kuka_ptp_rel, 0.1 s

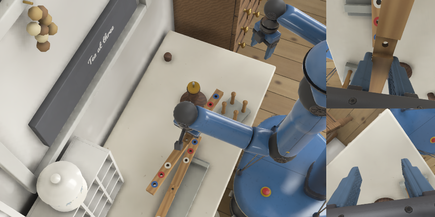R joints 2 -21 130 5 -106 -61, 307 -203 817, 5 9 -100, -87 50 0, 68. L joints 9 -1 112 12 -113 -104, 413 227 821, -1 -19 -98, 99 -15 2, 29. Torso joints 662. Base. Camera 157 808 2239, 24 -39 -89, -90 -42 -6

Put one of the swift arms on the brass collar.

L: PTP_REL {A1 -3.89, A2 1.60, A3 0.26, A4 0.31, A5 -0.22, A6 2.84}
L: GRIP(18.9)
